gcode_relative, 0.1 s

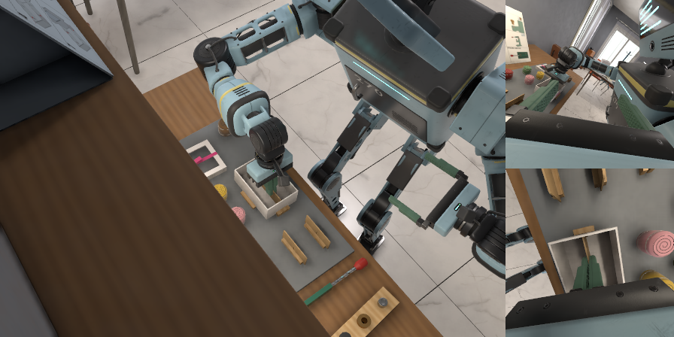R 464 -66 50, 2 15 -99, 99 -16 0, 2. L 353 220 310, -1 -100 -7, -94 -2 34, 110. Camera 1011 357 1232, -40 -36 -84, -70 71 3

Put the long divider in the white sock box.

T1 G91 G1 X0.4 Y0.1 Z-1.0 A-0.2 B-0.1 C0.0 S13.5
